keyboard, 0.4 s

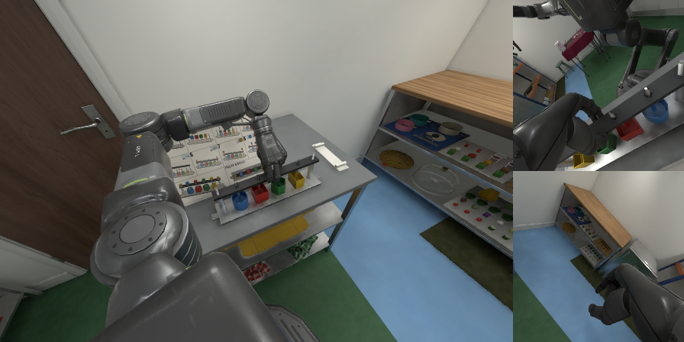R 569 197 -89, 0 100 0, 77 0 64, 12, tips 14 28 125, 15 66 126, 6 43 74, -10 41 66, -22 39 60. L 8 411 398, 0 100 -1, -40 1 92, 26, tips 14 -28 124, 23 -68 125, 6 -68 125, -10 -43 56, -22 -42 51. Base. Head 50 41. Camera 521, -5 70 71, 100 8 0

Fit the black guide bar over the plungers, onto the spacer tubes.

L> f2 x4 thumb -4 37 16 index 2 -20 6 middle 1 -19 7
